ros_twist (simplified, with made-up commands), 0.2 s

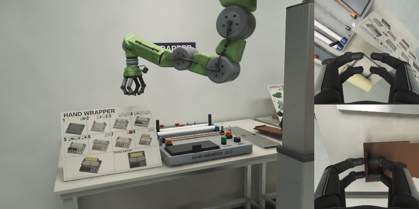R 370 -359 41, 0 0 -100, 100 2 0, 3, tips 18 -10 129, 18 9 130, -18 9 130, -18 -10 130. L 497 492 311, 0 0 -100, -57 82 0, 14, tips 18 15 131, 18 -15 131, -18 -15 130, -18 15 131. Base. Camera -747 775 462, 94 -30 -15, -31 -95 -4

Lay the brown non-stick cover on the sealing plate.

right_twist: {linear: {x: 0.035, y: 0.062, z: 0.086}, angular: {x: 0.00, y: -0.02, z: 0.22}}
right_gripper: {position: 0.000}
right_thumb: {thumb_x: 0.000, thumb_y: 0.000, thumb_z: 0.000}
right_index: {index_x: 0.000, index_y: 0.000, index_z: 0.000}
right_middle: {middle_x: 0.000, middle_y: 0.000, middle_z: 0.000}
right_ring: {ring_x: 0.000, ring_y: 0.000, ring_z: 0.000}
left_twist: {linear: {x: 0.000, y: 0.000, z: 0.000}, angular: {x: 0.00, y: 0.00, z: 0.00}}
left_gripper: {position: 0.014}
left_thumb: {thumb_x: 0.000, thumb_y: 0.000, thumb_z: 0.000}
left_index: {index_x: 0.000, index_y: 0.000, index_z: 0.000}
left_middle: {middle_x: 0.000, middle_y: 0.000, middle_z: 0.000}
left_ring: {ring_x: 0.000, ring_y: 0.000, ring_z: 0.000}
cmd_vel: {linear: {x: 0.000, y: 0.000}, angular: {z: 0.00}}
